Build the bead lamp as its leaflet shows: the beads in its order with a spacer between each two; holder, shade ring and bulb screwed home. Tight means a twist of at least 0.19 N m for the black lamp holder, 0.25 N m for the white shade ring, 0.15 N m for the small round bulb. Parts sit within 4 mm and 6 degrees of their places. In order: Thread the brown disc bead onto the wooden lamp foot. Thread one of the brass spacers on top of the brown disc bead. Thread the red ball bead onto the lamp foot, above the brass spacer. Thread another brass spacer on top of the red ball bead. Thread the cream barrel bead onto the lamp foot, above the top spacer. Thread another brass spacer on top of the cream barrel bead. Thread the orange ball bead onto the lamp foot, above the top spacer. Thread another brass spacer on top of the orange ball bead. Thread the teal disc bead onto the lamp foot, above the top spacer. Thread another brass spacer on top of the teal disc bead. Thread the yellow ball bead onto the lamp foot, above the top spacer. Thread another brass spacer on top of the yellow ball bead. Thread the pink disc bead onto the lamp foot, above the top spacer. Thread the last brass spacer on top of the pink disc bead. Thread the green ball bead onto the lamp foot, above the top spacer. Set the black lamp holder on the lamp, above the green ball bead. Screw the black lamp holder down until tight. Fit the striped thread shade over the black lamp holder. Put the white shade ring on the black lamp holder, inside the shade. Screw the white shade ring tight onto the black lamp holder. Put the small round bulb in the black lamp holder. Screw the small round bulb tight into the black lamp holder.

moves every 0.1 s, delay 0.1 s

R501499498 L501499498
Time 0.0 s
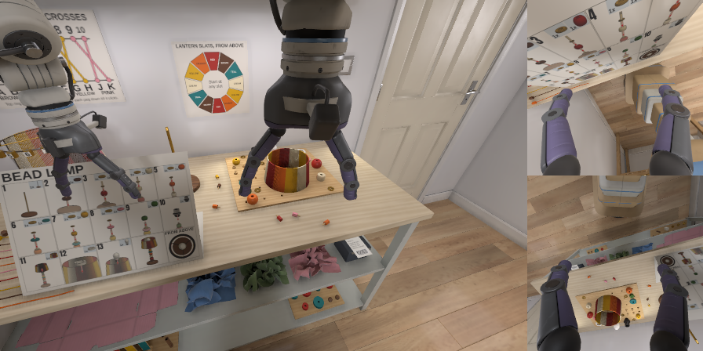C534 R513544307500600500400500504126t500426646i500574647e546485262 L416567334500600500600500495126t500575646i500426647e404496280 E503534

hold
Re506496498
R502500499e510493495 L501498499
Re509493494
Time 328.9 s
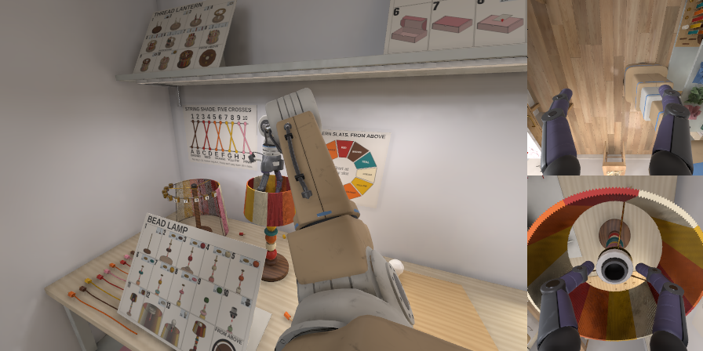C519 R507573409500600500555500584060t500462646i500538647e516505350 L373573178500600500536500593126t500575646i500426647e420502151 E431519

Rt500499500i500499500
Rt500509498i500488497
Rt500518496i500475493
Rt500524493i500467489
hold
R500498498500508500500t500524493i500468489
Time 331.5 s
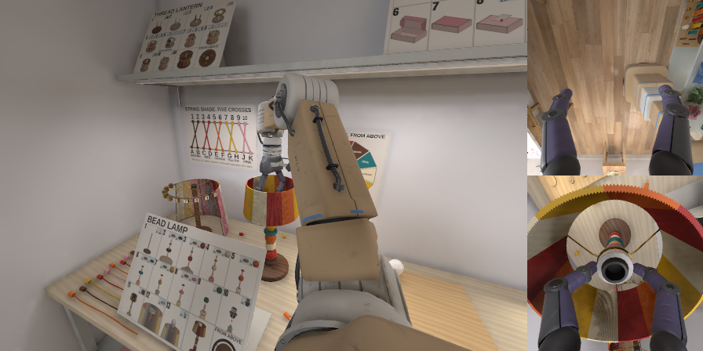C519 R507573409500600500428500431049t500467646i500532646e519499345 L372573178500600500536500593126t500575646i500426647e419503151 E431519

R500498500500552500500
R500499500501551500500
R500498500501552500500
R500498500500553500500
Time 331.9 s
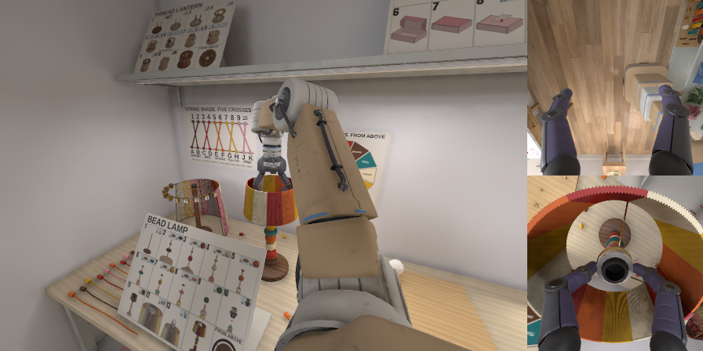C519 R507573409500600500401500510049t500467646i500532646e519501347 L372573178500600500536500593126t500575646i500426647e419503151 E431519

R501499500500552500500
R501498499500539499500
R501498499500518500500
hold
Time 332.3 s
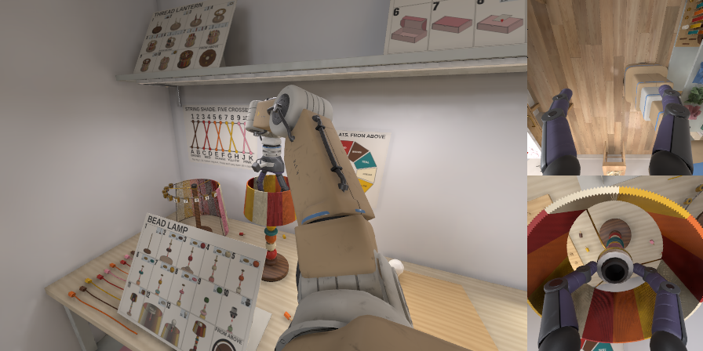C519 R507574409500600500426500568049t500467646i500532646e518504349 L373573178500600500536500593126t500575646i500426647e420502151 E431519

R501498500501500500500
R501498500
hold
Rt500522494i500468490
Rt500511498i500484497
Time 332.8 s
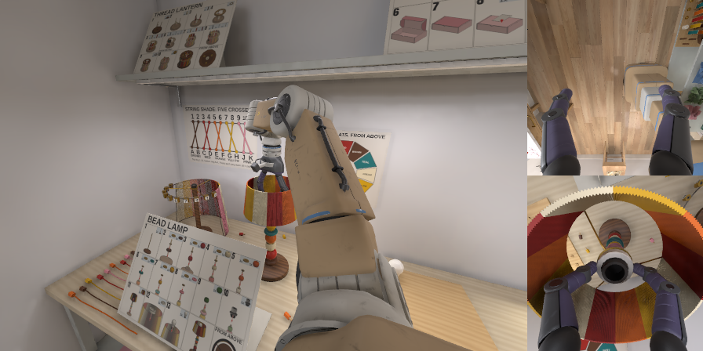C519 R506574409500600500427500569049t500466646i500532646e519504350 L373573178500600500536500593126t500575646i500426647e420502151 E431519

Rt500499500i500500501
R501498500500498500500t500498500i500502500
R502498500500497500500t500497500i500505500
R502499500500491499500t500496500i500507500
R501498499500483500500t500496500
R500498498500471500500t500498500i500503500
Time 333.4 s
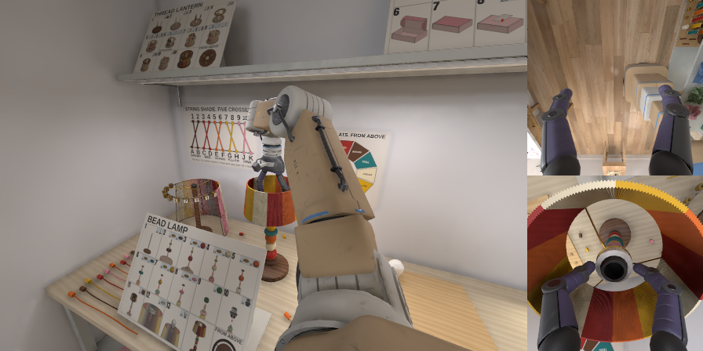C519 R507573409500600500425500566056t500463646i500535647e518504349 L373573178500600500536500593126t500575646i500426647e420502151 E431519

R501498498501458500500
R501498498501450500500
R501498498500448500500
R501498498500447500500
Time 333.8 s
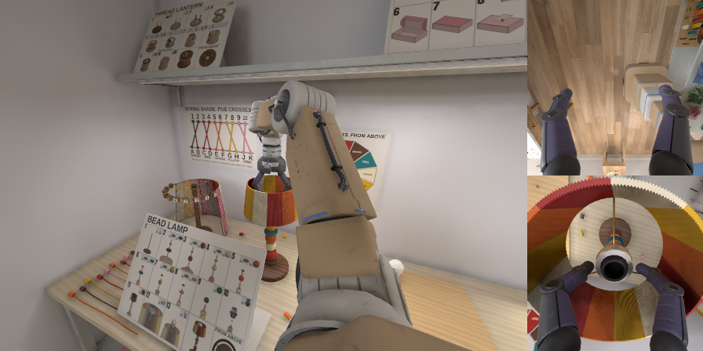C519 R507574409500600500402500522063t500460646i500539647e519501347 L373573178500600500536500593126t500575646i500426647e420502151 E431519

R501498499500448500500
R500498499500448500500
R500498498500448500500
R501498498500448501500
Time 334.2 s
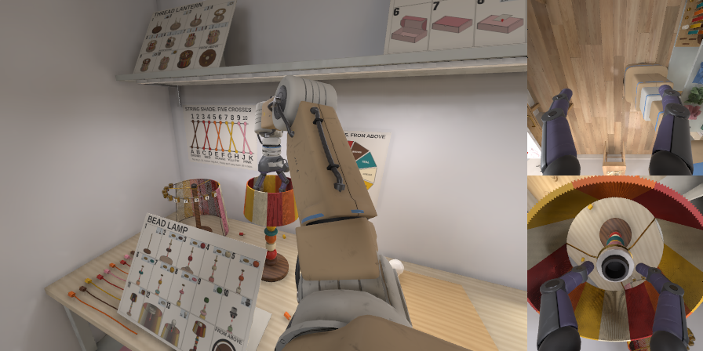C519 R507574409501600500421500439063t500460646i500539647e519499345 L373573178500600500536500593126t500575646i500426647e420502151 E431519

R501498498500448501500
R501498499500448500500
R501498499500449500500
R501498498500448500500
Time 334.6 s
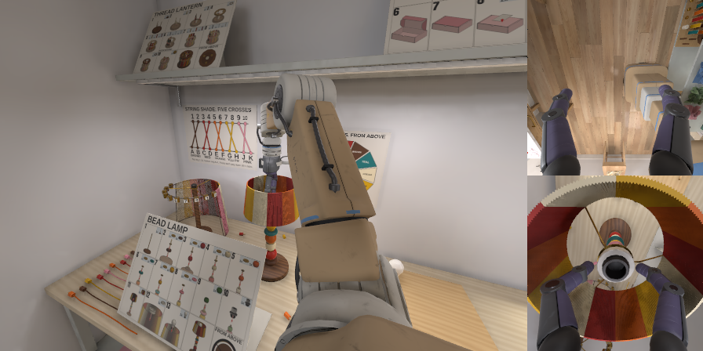C519 R507573409500600500478500402063t500460646i500539647e518498344 L373573178500600500536500593126t500575646i500426647e420502151 E431519

R501498498501449501500
R500498498500447501500
R501498499500449500500
R501499499500448500500
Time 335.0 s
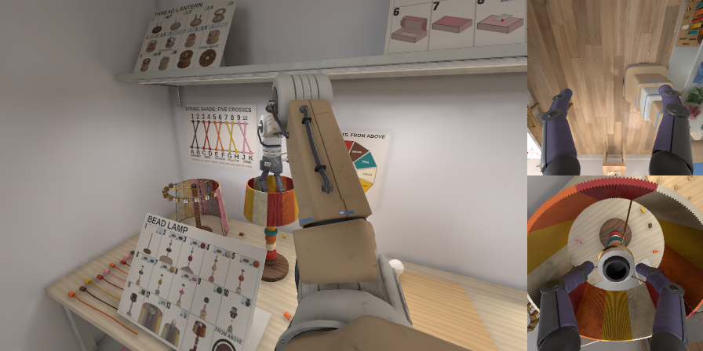C519 R506573409500600500561500421063t500460646i500539647e517498344 L373573178500600500536500593126t500575646i500426647e420502151 E431519

R501499499500447500500
R501498498500448500500e496508507
R501498498500449501500
R501499498500448501500
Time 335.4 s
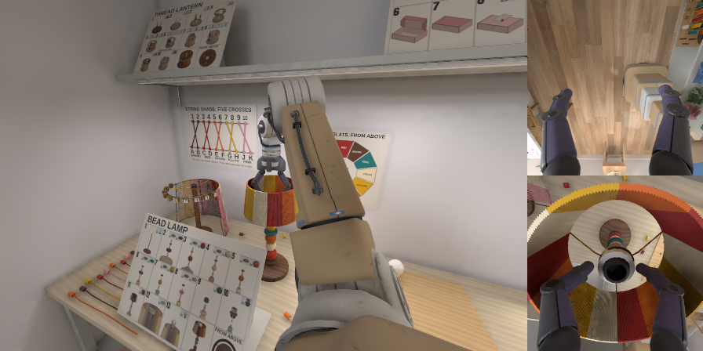C519 R507573410501600500597499477063t500460646i500539647e515500345 L373573178500600500536500593126t500575646i500426647e420502151 E431519

R501499499500448500500
R500498498500448500500
R500498498499449500500
R501499498499461500500
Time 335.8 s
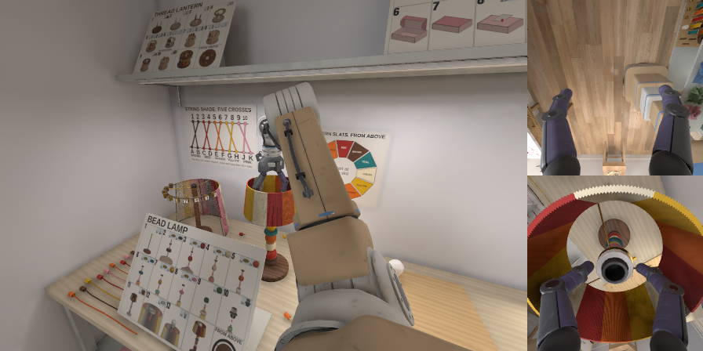C519 R507574409501600501585499552063t500460646i500539647e514503348 L373573178500600500536500593126t500575646i500426647e420502151 E431519

R502499498500482500500
hold
R500498498
Rt500501500i500499500
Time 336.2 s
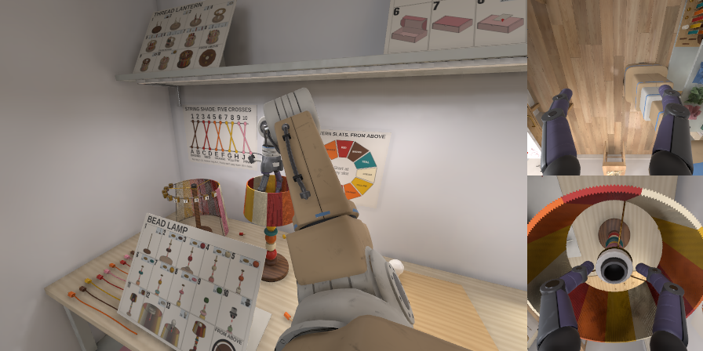C519 R507574409501600500554499584063t500460646i500539647e515505349 L373573178500600500536500593126t500575646i500426647e420502150 E431519

Rt500507500i500493500
Ri500490499
Rt500505500i500495500
Rt500499500i500495500
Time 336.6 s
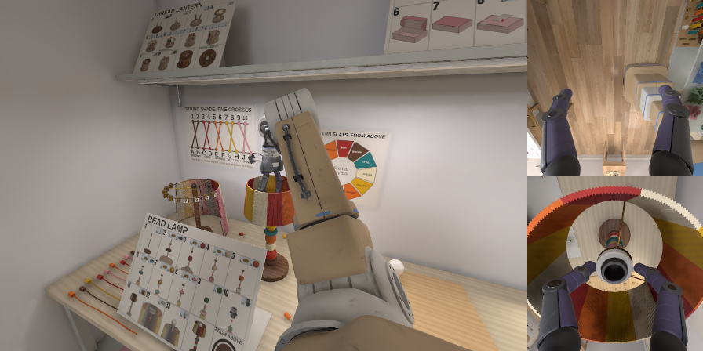C519 R507574409501600500555499584056t500463646i500536647e515505350 L373573178500600500536500593126t500575646i500426647e420503151 E431519

Rt500508499i500489498
Rt500517496i500477494
Rt500525493i500467489
Ri500468489
R501498498500507500500t500524493i500467488
R501498498500519500500
R501498498500533501500
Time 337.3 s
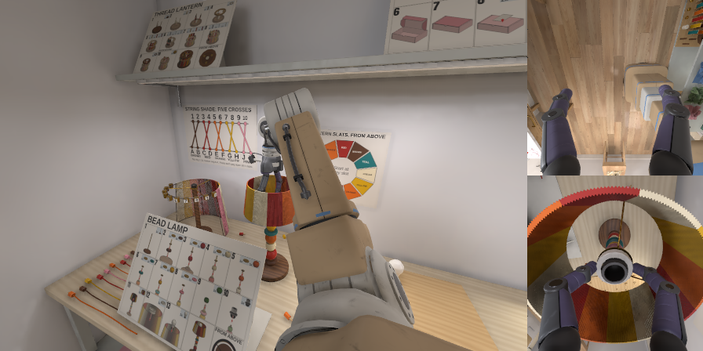C519 R507574409501600500556500583049t500466646i500532646e515505350 L373573178500600500536500593126t500575646i500426647e420503150 E431519

R501498498500544501500
R501498498500551500500
R500498498500552500500
R500498498501552500500
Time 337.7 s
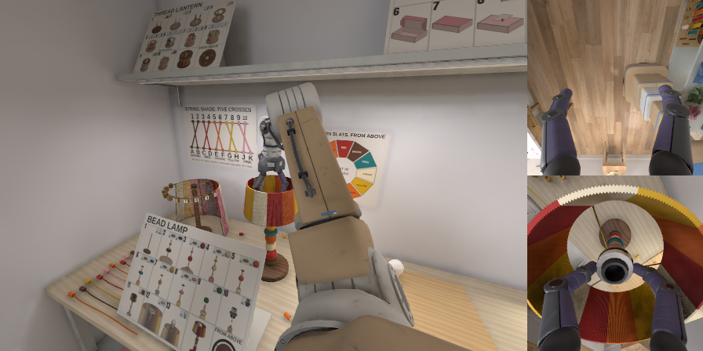C519 R507574409500600500590500543049t500466646i500532646e515502347 L373573178500600500536500593126t500575646i500426647e420502150 E431519

R500498498501552500500
R499498498501552500500
R499498498500553500500
R499498498500551500500
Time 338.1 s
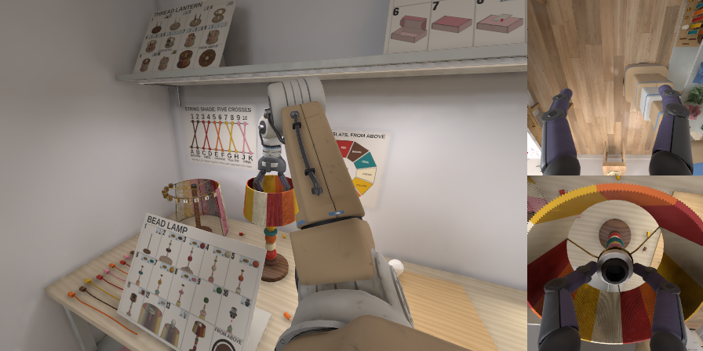C519 R507574409500600500590500457049t500467646i500533646e515499345 L372573178500600500536500593126t500575646i500426647e419503151 E431519

R499498498501552500500
R499498498501552500500
R500498499501552500500
R500498499501552500500
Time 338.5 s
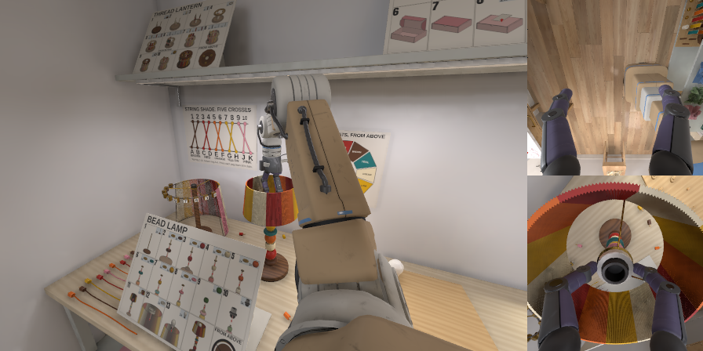C519 R507574409500600500535500406049t500467646i500532646e517498344 L372573178500600500536500593126t500575646i500426647e419503151 E431519

R499498499501553500500
R499498499501552500500
R499498500501552500500
R500498500501552500500
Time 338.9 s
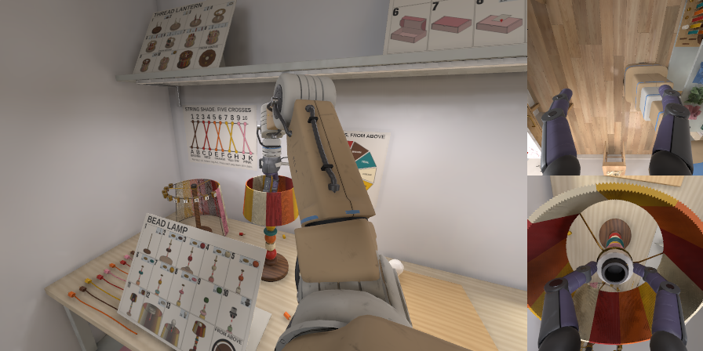C519 R507574409501600500459500409049t500467646i500532646e518498344 L372573178500600500536500593126t500575646i500426647e419503151 E431519

R500498500501552500500
R500498500501552500500
R500498500501551500500
R501498500500552500500
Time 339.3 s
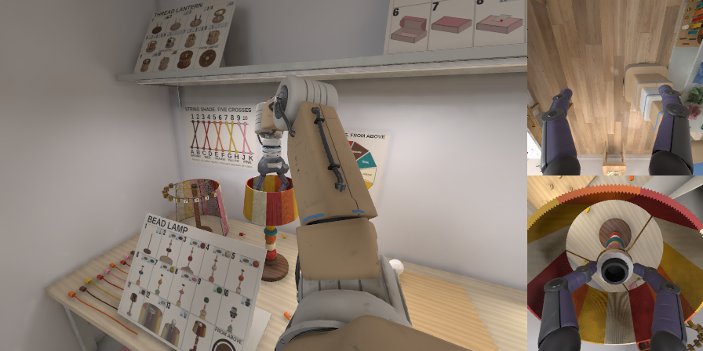C519 R507574409500600500407500464049t500467646i500532646e519500346 L372573178500600500536500593126t500575646i500426647e419503151 E431519

R501498500500553500500
R500498500501553500500
R501498500501552500500
R501498499500539500500
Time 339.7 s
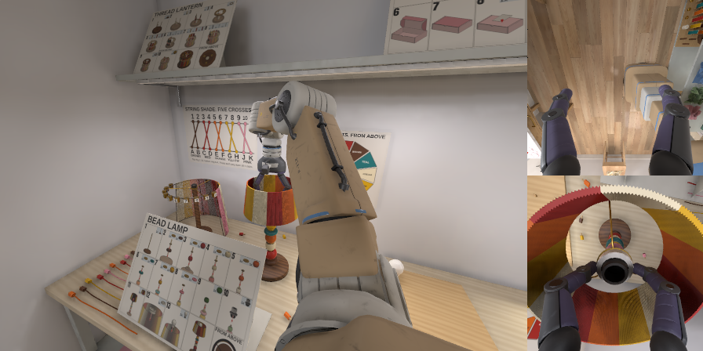C519 R506574409500600500408500539049t500467646i500532646e519503348 L373573178500600500536500593126t500575646i500426647e420503151 E431519

R501498499500518499500
hold
hold
R502498500t500516496i500476493
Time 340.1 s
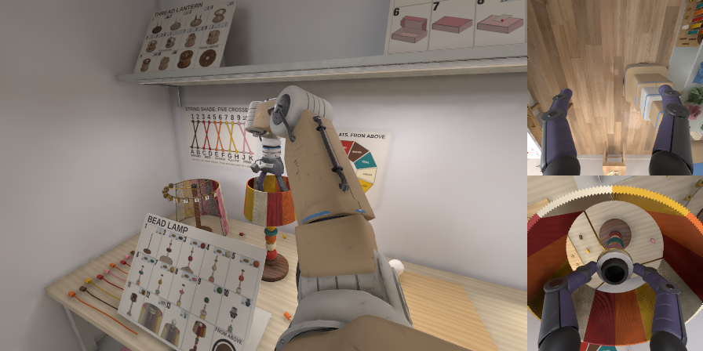C519 R506574409500600500427500569049t500467646i500532646e519504350 L373573178500600500536500593126t500575646i500426647e420502151 E431519

Rt500505499i500493499
R502498500500498500500t500499500i500501500
R502498500500495500500t500497500i500503500
R502498500501488500500t500496500i500506500
R501498499501479500500t500495500i500507500
R501498499500465500500i500505500
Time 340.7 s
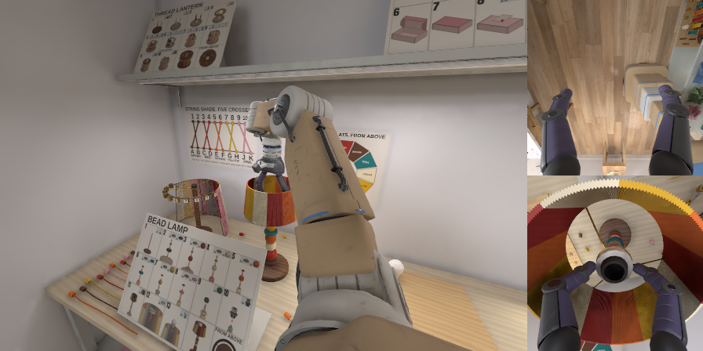C519 R507574409500600500422500562056t500463646i500535646e519504349 L373573178500600500536500593126t500575646i500426647e420502151 E431519

R501498498500453500500t500499500i500502500
R500498498500449500500
R500498498500448500500
R501499498500448500500
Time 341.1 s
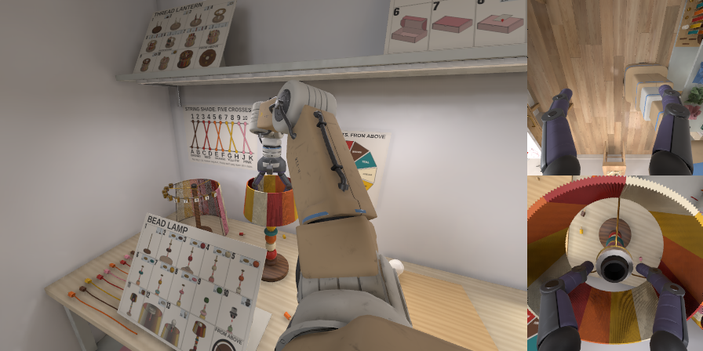C519 R507574409500600500400500505063t500460646i500540646e519502347 L373573178500600500536500593126t500575646i500426647e420502151 E431519

R501498499501448500500
R501498499501448500500
R501498498500448500500
R501498498500448500500
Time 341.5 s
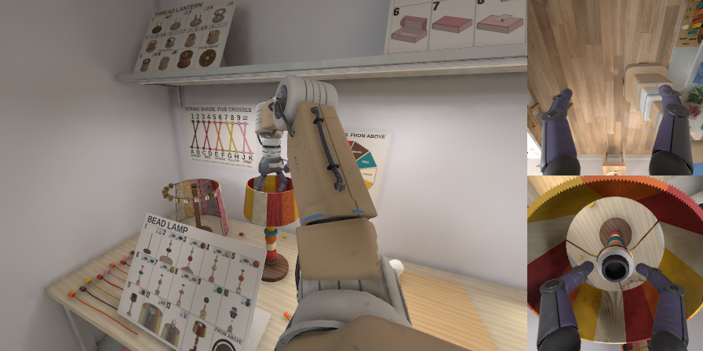C519 R507574409501600500425501433063t500460646i500540646e519499345 L373573178500600500536500593126t500575646i500426647e420502151 E431519

R500498499500448501500
R500498499500449501500
R501498498500452500500
R501498498500469500500
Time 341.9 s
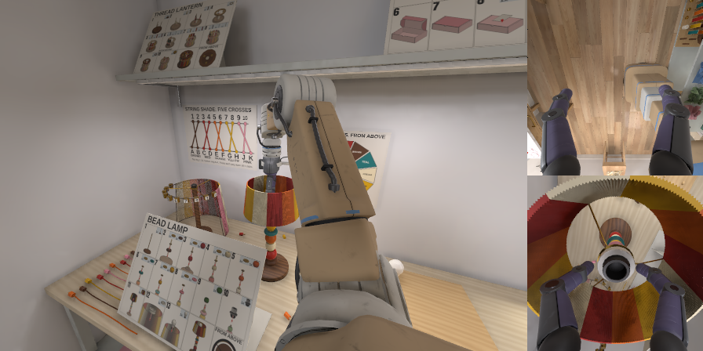C519 R507574410500600500494500400063t500460646i500540646e518498344 L373573178500600500536500593126t500575646i500426647e420502151 E431519

hold
hold
R501498498501500500500
hold
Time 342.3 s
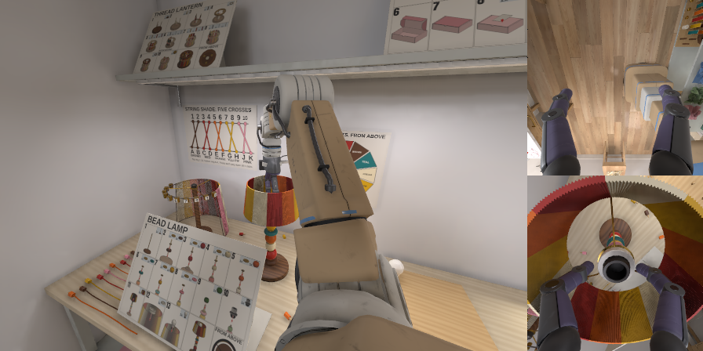C519 R507574409500600500521500402063t500460646i500540646e518498344 L373573178500600500536500593126t500575646i500426647e420502151 E431519

hold
Rt500506500i500494500
Rt500502500i500496500
R501499499t500510499i500486498
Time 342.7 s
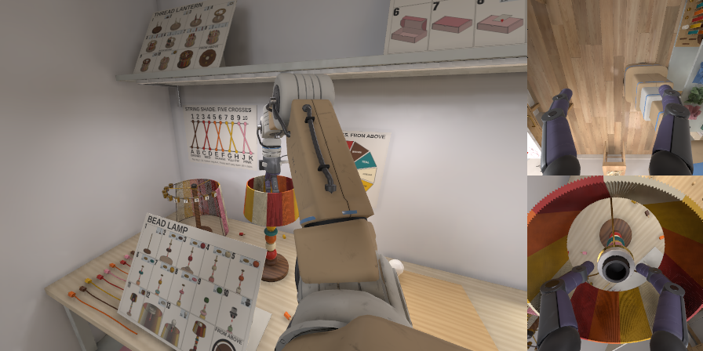C519 R507574409500600500522500402061t500461646i500539646e518498344 L373573178500600500536500593126t500575646i500426647e420502151 E431519

Rt500505500i500499500
Ri500501500
Rt500505499i500491499
Rt500513497i500477495
Rt500520494i500465489
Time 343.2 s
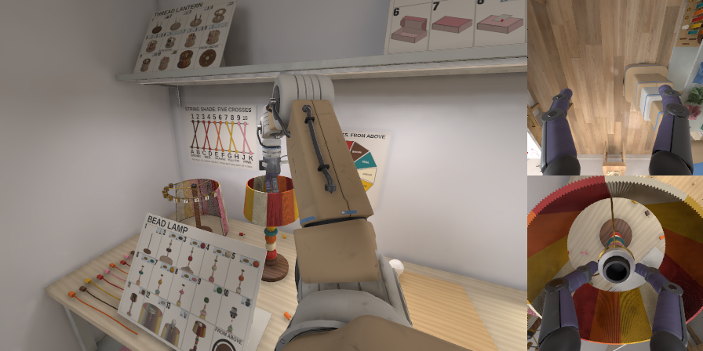C519 R507574409500600500522500402051t500468646i500535646e518498344 L373573178500600500536500593126t500575646i500426647e420502151 E431519

R501498498500502500500t500521494i500465489
R501498499500512500500t500522494
R501498499500525500500
R500498499500538500500i500466489
R500498499500548500500
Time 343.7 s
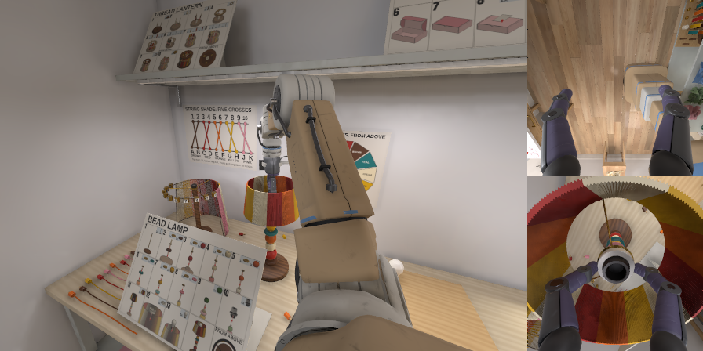C519 R507574409500600500503500400049t500468646i500534646e518498344 L373573178500600500536500593126t500575646i500426647e420502151 E431519

R500498499500553500500
R500498498501554500500
R500498498501552500500
R500498499500554500500e499504503
